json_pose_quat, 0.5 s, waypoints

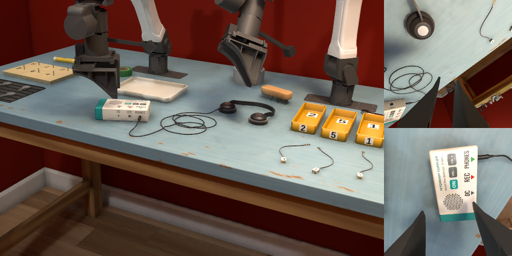R 460 -197 848, -1 -1 -100, 87 49 -2, 75. L 361 124 894, 58 3 -81, 63 61 47, 25. Camera 1386 439 1210, -84 -38 -38, -43 90 3
{"right": {"position": [0.460, -0.197, 0.848], "rotation": [0.003, -0.504, -0.864, 0.008], "gripper": 0.075}, "left": {"position": [0.361, 0.124, 0.894], "rotation": [0.268, 0.415, 0.857, 0.146], "gripper": 0.025}}

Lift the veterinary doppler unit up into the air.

{"right": {"position": [0.468, -0.186, 0.843], "rotation": [-0.001, -0.550, -0.835, 0.004]}, "left": {"position": [0.357, 0.107, 0.894], "rotation": [0.293, 0.450, 0.828, 0.160]}}
